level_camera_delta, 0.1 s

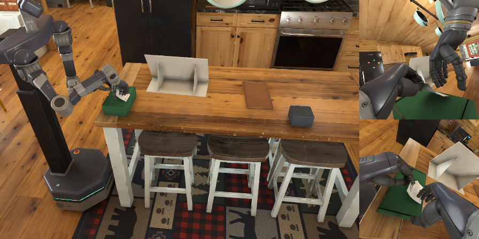R -392 1033 1542, -12 99 -7, 36 11 93, 52, tips 14 14 125, 21 80 126, 4 80 126, -13 81 122, -28 83 109. L -429 1030 1610, 82 56 12, -42 73 -54, 0, tips 15 -50 122, 22 -54 126, 4 -47 125, -12 -43 119, -28 -49 109. Base. Camera 1170, -1 62 78, 100 2 0

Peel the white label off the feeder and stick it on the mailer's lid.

R508519532500500500501t500500500i500500500m500500500r500500500l500501500 L498510501500500500500t505470482i496533480m500502499l500500500 B500500500
